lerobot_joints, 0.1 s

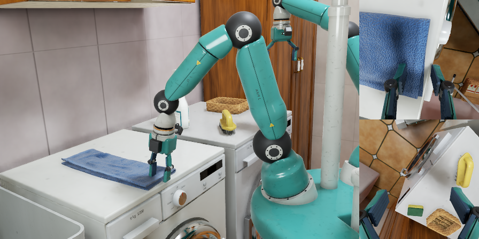R joints -33 35 44 -18 111 40, 475 -59 299, 0 0 -100, 21 98 0, 96. L joints 67 -11 131 -6 32 70, 182 509 24, 13 13 -98, -70 -69 -18, 40. Torso joints 449. Camera -825 674 469, 94 -22 -26, -24 -97 -5
{"right_j1.pos": -33.3, "right_j2.pos": 34.9, "right_j3.pos": 44.5, "right_j4.pos": -17.9, "right_j5.pos": 110.8, "right_j6.pos": 40.4, "right_grip.pos": 100, "left_j1.pos": 67.2, "left_j2.pos": -10.7, "left_j3.pos": 130.6, "left_j4.pos": -6.4, "left_j5.pos": 32.3, "left_j6.pos": 70.4, "left_grip.pos": 42, "t1.pos": 449.3}

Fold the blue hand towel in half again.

{"right_j1.pos": -33.2, "right_j2.pos": 34.9, "right_j3.pos": 44.6, "right_j4.pos": -17.9, "right_j5.pos": 110.7, "right_j6.pos": 40.4, "right_grip.pos": 100, "left_j1.pos": 67.1, "left_j2.pos": -9.9, "left_j3.pos": 130.7, "left_j4.pos": -7.0, "left_j5.pos": 31.7, "left_j6.pos": 71.0, "left_grip.pos": 42, "t1.pos": 449.3}
